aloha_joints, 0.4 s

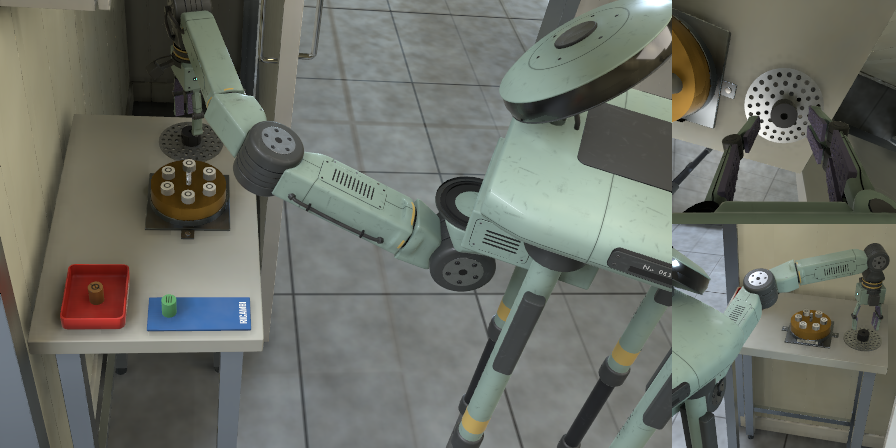R joints -17 108 87 63 75 101 -94, 825 -167 916, -1 0 -100, 73 -69 0, 60. Torso joints 552. Camera 205 1013 1919, 17 -70 -69, -93 -34 12
[-0.305, 1.888, 1.514, 1.094, 1.303, 1.764, -1.640, 0.50, 0.552]

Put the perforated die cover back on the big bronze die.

[-0.312, 1.878, 1.519, 1.112, 1.309, 1.750, -1.645, 0.44, 0.552]
